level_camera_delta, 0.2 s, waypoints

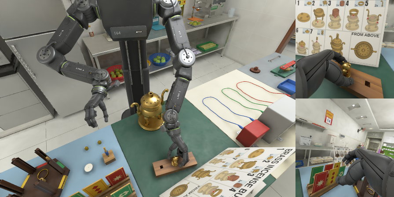R -202 445 337, 28 71 -65, -46 -50 -74, 46, tips 13 10 104, 20 69 106, 5 69 106, -8 34 56, -18 32 50. L 101 654 267, -36 74 -56, -85 0 53, 46, tips 13 -10 105, 19 -69 106, 5 -68 105, -8 -33 56, -17 -33 50. Base. Camera 705, -2 69 72, 100 4 0

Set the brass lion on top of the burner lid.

R501500500500500500501t500500500r500500499l500500500 L500500500500500500498t501497500i499503500m499503500r500500500l499500500 B500500500
